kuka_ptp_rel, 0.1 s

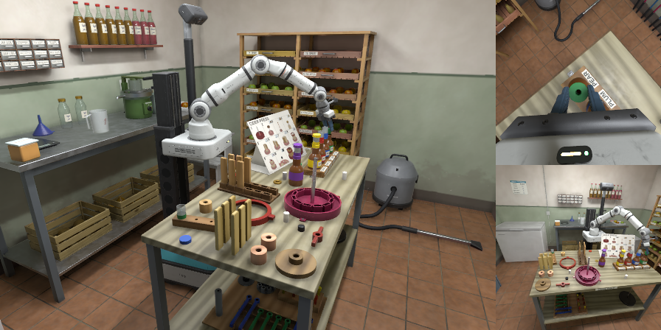R joints -23 49 72 16 38 144, 729 327 181, 27 30 -92, 75 -67 0, 34. Torso joints 518. Base. Camera 902 -1566 647, -32 88 -35, 94 34 0

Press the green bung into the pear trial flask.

PTP_REL {A1 0.01, A2 0.64, A3 -0.35, A4 0.13, A5 -0.25, A6 -0.16}
GRIP(27.1)
